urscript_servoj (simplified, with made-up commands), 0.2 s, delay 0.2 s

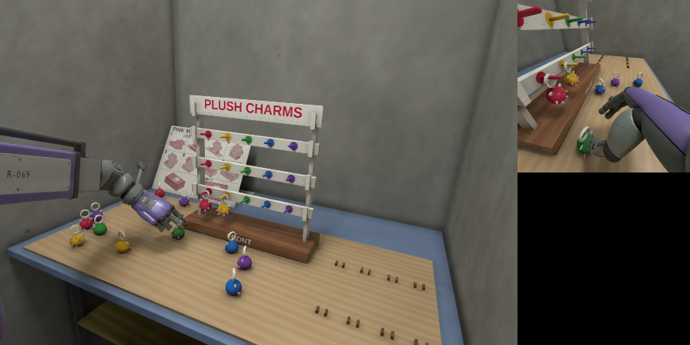R joints -27 71 81 -52 -72 149, 647 122 80, 57 -3 -82, -6 -100 0, 46, tips 15 17 122, 24 78 123, 6 79 123, -8 31 78, -18 32 70. Torso joints 695. Base. Camera 16 -500 515, 84 46 -30, 49 -87 4
servoj([-0.4650, 1.2475, 0.081, -0.9030, -1.2636, 2.6029])
rq_move(128)
set_thumb([0.015, 0.017, 0.122])
set_index([0.024, 0.078, 0.123])
set_middle([0.006, 0.079, 0.123])
set_ring([-0.008, 0.031, 0.078])
set_little([-0.018, 0.032, 0.070])
set_torso([0.695])
set_base([0.000, 0.000, 0.0000])

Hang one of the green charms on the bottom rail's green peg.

servoj([-0.4896, 1.2198, 0.113, -0.8972, -1.3000, 2.6675])
set_middle([0.006, 0.078, 0.123])
set_little([-0.018, 0.033, 0.070])
set_base([0.000, 0.000, 0.0001])
